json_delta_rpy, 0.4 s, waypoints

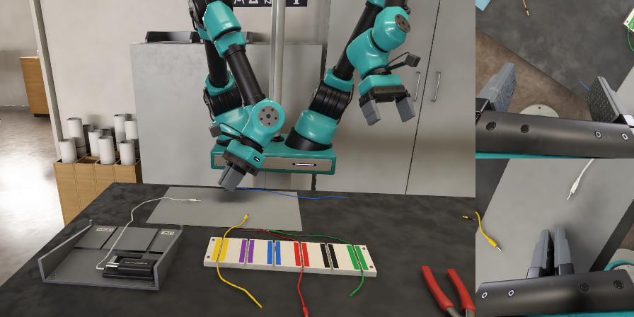R 639 -96 45, 39 -47 -79, -78 -63 -1, 5. L 537 294 202, 54 28 -79, 46 -89 0, 94. Camera 1425 28 395, -93 -12 -34, -13 99 0

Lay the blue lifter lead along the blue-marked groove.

{"right": {"position": {"x": 47.1, "y": 45.9, "z": 3.5}, "rotation": {"roll": -4.6, "pitch": -4.1, "yaw": 25.2}, "grip": 0.00}, "left": {"position": {"x": 0.0, "y": 0.1, "z": -0.1}}}
